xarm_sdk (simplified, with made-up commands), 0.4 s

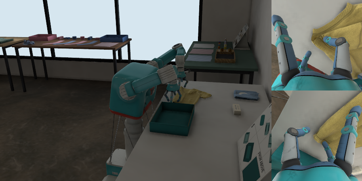R 324 -53 30, 3 0 -100, 100 6 3, 51, tips 0 -32 123, 92 0 112, 0 32 123, -96 0 109. L 319 242 31, 3 0 -100, 100 6 3, 51, tips 0 32 123, 93 0 112, 0 -32 123, -95 0 110. Base. Camera 699 -1791 781, -33 88 -35, 94 34 -4
right.set_servo_cartesian([324.3, -53.2, 30.1, 178.1, 0.2, 93.7])
right.set_gripper_position(344)
right.move_thumb(0.0, -32.0, 123.0)
right.move_index(92.2, 0.0, 112.0)
right.move_middle(0.0, 32.3, 123.4)
right.move_ring(-96.0, 0.0, 108.7)
left.set_servo_cartesian([319.2, 241.7, 31.0, 178.3, 0.0, 93.6])
left.set_gripper_position(342)
left.move_thumb(0.0, 32.2, 123.2)
left.move_index(92.8, 0.0, 111.6)
left.move_middle(0.0, -31.9, 123.2)
left.move_ring(-94.9, 0.0, 109.8)
base.move(0.0, 0.0, 0.0)

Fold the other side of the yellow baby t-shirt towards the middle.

right.set_servo_cartesian([325.9, -53.6, 55.4, 178.1, 0.2, 93.6])
right.set_gripper_position(342)
right.move_thumb(0.0, -32.5, 123.1)
right.move_index(96.1, 0.0, 108.1)
right.move_middle(0.0, 32.2, 123.5)
right.move_ring(-95.7, 0.0, 108.8)
left.set_servo_cartesian([321.6, 242.9, 55.5, 178.3, 0.0, 93.5])
left.set_gripper_position(340)
left.move_thumb(0.0, 32.3, 123.1)
left.move_index(94.6, 0.0, 109.7)
left.move_middle(0.0, -32.1, 123.0)
left.move_ring(-95.7, 0.0, 109.1)
